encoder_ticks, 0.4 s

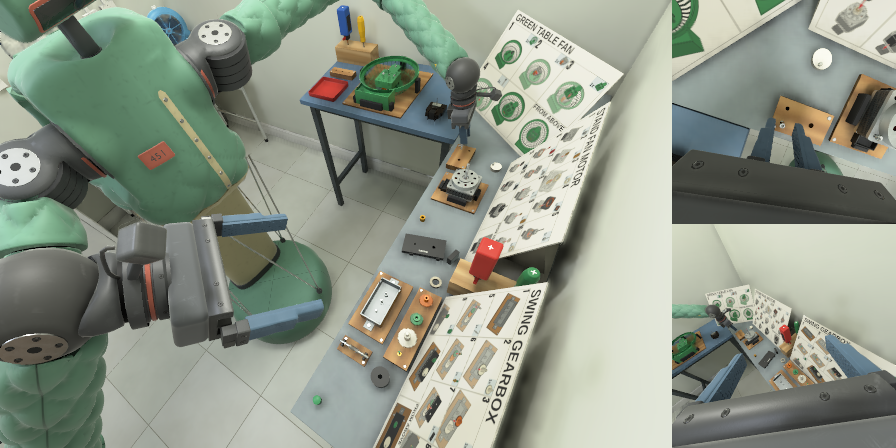R joints 59 34 -27 123 -100 78 6, 694 -61 524, 38 79 -48, 90 -43 0, 110. L joints 71 95 -92 114 -104 62 39, 556 674 74, 17 5 -98, 28 -96 0, 25. Torso joints 705. Camera 880 -112 824, -49 32 -81, 73 65 -18
2717,2433,1742,3446,914,2941,2111,110,2860,3129,999,3340,864,2752,2487,25,705

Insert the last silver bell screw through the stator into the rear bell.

2717,2432,1742,3446,914,2941,2111,110,2849,3123,992,3334,856,2736,2491,25,705
